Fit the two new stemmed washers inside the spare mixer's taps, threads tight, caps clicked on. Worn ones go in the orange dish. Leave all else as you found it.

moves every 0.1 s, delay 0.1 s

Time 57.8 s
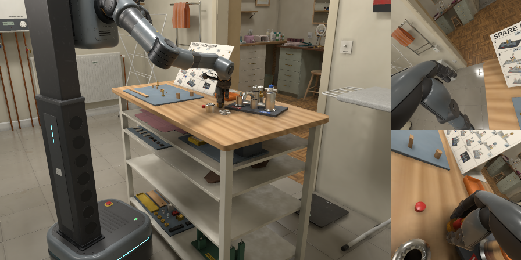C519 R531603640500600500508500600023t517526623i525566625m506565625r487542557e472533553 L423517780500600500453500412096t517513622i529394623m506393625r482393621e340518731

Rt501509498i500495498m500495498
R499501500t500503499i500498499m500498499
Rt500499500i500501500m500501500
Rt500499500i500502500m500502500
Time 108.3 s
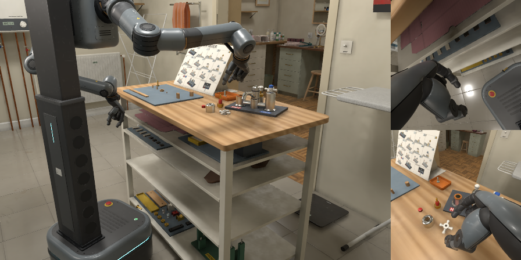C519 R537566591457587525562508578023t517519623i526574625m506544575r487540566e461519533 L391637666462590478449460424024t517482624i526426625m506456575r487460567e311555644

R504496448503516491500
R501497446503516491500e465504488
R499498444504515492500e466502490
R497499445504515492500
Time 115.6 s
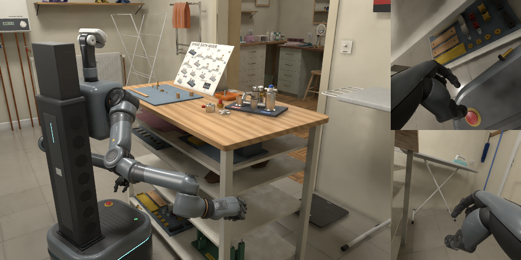C519 R536663493542578547589456494023t517519623i526574625m506544575r487540566e429628528 L391737665463590478449460424024t517482624i526426625m506456575r487460567e311655644

L505502497501498498500
L511505494503496495500
L518508490505494492500
L523510487506493489500
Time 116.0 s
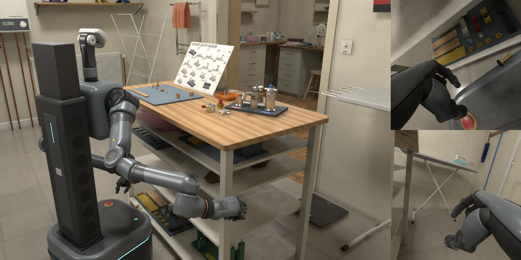C519 R537663493542578547589456494023t517519623i526574625m506544575r487540566e429628528 L394739664468593479450465421024t517482624i526426625m506456575r487460567e312655643

L526512485506492488500e511503498
L527513484507491487500e512506507
L528513485508491487500e515507506
L528513485507491487500
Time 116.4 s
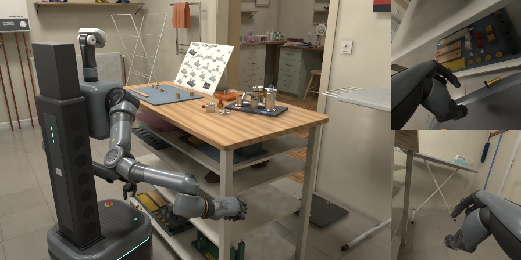C519 R537663493542578547589456494023t517519623i526574625m506544575r487540566e429629528 L408745657490599487457484411024t517482624i526426625m506456575r487460567e319658643

L524511487506491487500
L519511488506492488500
L514513492
L508513496501499497500
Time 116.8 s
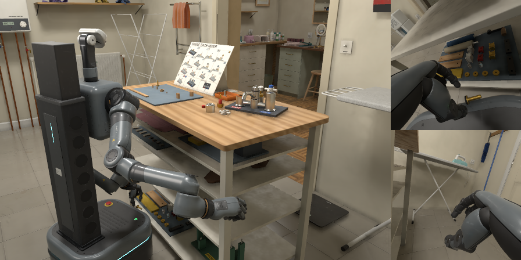C519 R536663493542578547589456494023t517519623i526574625m506544575r487540566e429629528 L417749652506600495465497406024t517482624i526426625m506456575r487460567e325659642

L504508499
hold
hold
hold
Le501503510
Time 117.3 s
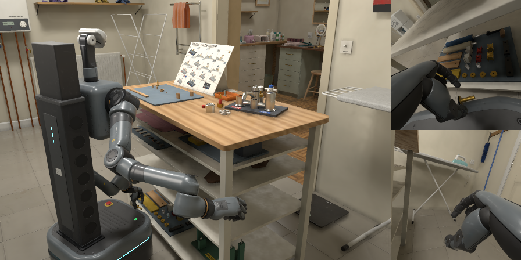C519 R536663493542578547589456494023t517519623i526574625m506544575r487540566e429629528 L419752651508600495465498406024t517482624i526426625m506456575r487460567e329660642

Le502506527
L500500501e505508539
Le509506541
L500500501e513504541
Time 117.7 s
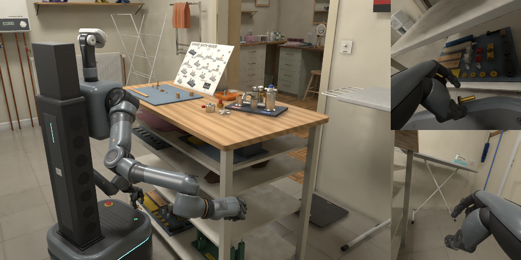C519 R536663493542578547589456494023t517519623i526574625m506544575r487540566e429629528 L419752651508600496465499406024t517482624i526426625m506456575r487460567e330662652

L500500501500499501500e517502540
Le521500539
L501500501e524497537
Le527494535
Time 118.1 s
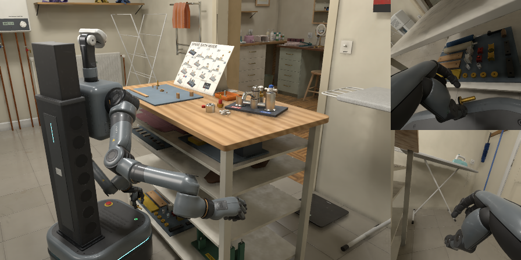C519 R537663493542578547589456494023t517519623i526574625m506544575r487540566e429629528 L418752651508600496466499406024t517482624i526426625m506456575r487460567e337663670

L501500500499500500500e530492533
L501499500e533490530
Le536488526
L502499500e539485522
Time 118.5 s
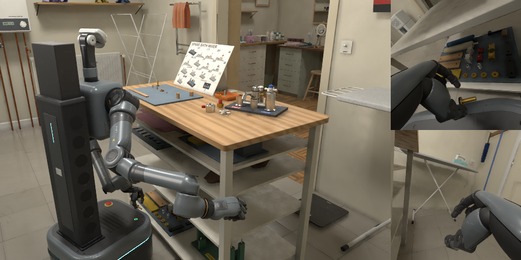C519 R536663493542578547589456494023t517519623i526574625m506544575r487540566e429629528 L418752651508600496466499406024t517482624i526426625m506456575r487460567e353658687

Le540483517
Le539483512
L500501499498500502500
L500502499496500503500
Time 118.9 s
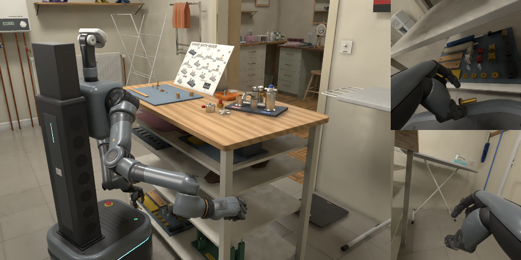C519 R537663493542578547589456494023t517519623i526574625m506544575r487540566e429629528 L418753652508600495466498406024t517482624i526426625m506456575r487460567e367652692

L499503499495499503500
L498504499494499504500
L498504499494500504500
L499502499496500502500e493502502
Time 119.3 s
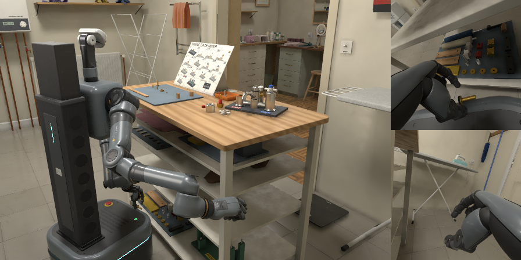C519 R536663493542578547589456494023t517519623i526574625m506544575r487540566e429628528 L417754651503599489467490406024t517482624i526426625m506456575r487460567e367652694

L500501499498500501500
hold
L500500500
hold
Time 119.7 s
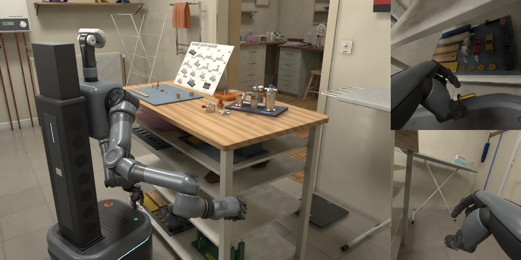C519 R537663493542578547589456494023t517519623i526574625m506544575r487540566e429629528 L417755651501599485467486407024t517482624i526426625m506456575r487460567e365652694

Lt500496500i500503500
L499500497501501499500t500494499i500505499
L498499495t501480496i498518496m500500497r500500498e505499498
L498499496501501499500t500497500i500503500m500500499r500500499
Lt501487497i499512497m500500498r500500498
